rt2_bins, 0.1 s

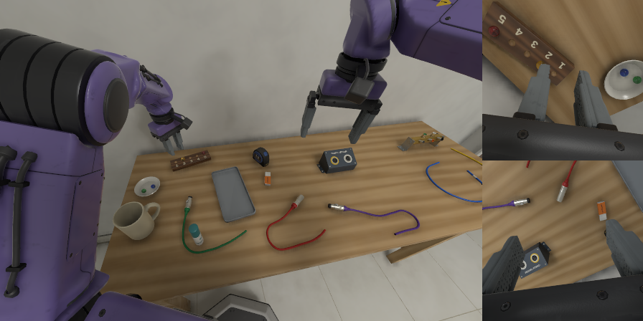R 477 -107 314, 0 0 -100, 0 100 0, 94. L 541 349 125, 1 0 -100, -92 39 -1, 30. Base. Camera 128 17 552, 68 15 -72, 21 -98 0

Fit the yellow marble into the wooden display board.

0 128 128 128 128 128 128 0 128 128 128 128 128 128 173 128 128 128
